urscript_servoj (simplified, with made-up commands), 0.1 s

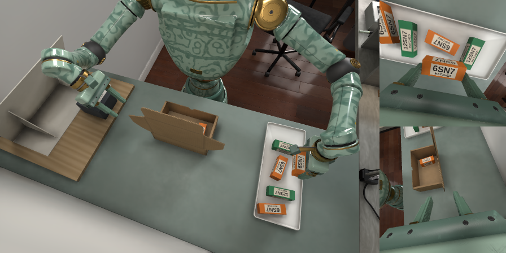R joints 64 31 -25 95 138 -138 12, 511 -166 229, 0 57 -82, 100 1 1, 50. L joints 48 68 -32 88 115 -122 -36, 458 505 95, 1 1 -100, -100 -4 -1, 91. Torso joints 322. Base. Camera 765 210 820, -40 -17 -90, -33 94 -4
right: servoj([1.1093, 0.5343, -0.4391, 1.6612, 2.4138, -2.4164, 0.2021])
right: rq_move(139)
left: servoj([0.8313, 1.1934, -0.5661, 1.5436, 2.0004, -2.1243, -0.6287])
left: rq_move(44)
set_torso([0.322])
set_base([0.000, 0.000, 0.0000])

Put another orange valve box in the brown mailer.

left: servoj([0.9126, 1.2115, -0.6426, 1.7248, 2.1182, -2.2079, -0.3862])
left: rq_move(48)
